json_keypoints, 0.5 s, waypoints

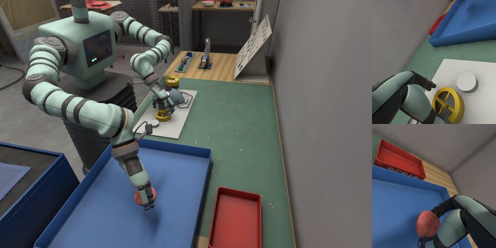R 664 -544 929, 0 0 -100, 76 -65 -1, 51, tips 12 10 104, 18 75 108, 3 72 105. L 509 -144 901, 0 0 -100, -97 23 0, 75, tips 13 5 105, 18 -80 107, 4 -84 105. Base. Camera 895 -797 1410, -31 72 -62, 93 37 -3
{"right": {"points": [664.0, -544.9, 1049.0, 636.7, -521.1, 929.2, 690.5, -567.5, 928.8], "thumb": [11.6, 10.0, 104.1], "index": [17.5, 74.9, 107.8], "middle": [3.4, 72.4, 105.3]}, "left": {"points": [508.5, -144.1, 1021.3, 462.7, -132.8, 901.2, 554.7, -154.3, 901.3], "thumb": [12.9, 5.2, 104.6], "index": [17.9, -80.2, 106.9], "middle": [3.7, -83.8, 105.0]}, "base": [0.0, 0.0, 0.000]}

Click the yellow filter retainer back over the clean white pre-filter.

{"right": {"points": [664.1, -544.5, 1049.2, 642.3, -525.5, 929.3, 685.2, -562.5, 929.0], "thumb": [12.6, 19.0, 104.1], "index": [17.6, 76.2, 106.7], "middle": [4.2, 64.5, 104.2]}, "left": {"points": [508.6, -143.7, 993.9, 462.6, -132.5, 873.8, 555.1, -154.0, 873.9], "thumb": [12.9, 5.4, 104.5], "index": [18.0, -83.7, 105.6], "middle": [3.8, -84.0, 105.0]}, "base": [0.1, -0.1, 0.000]}
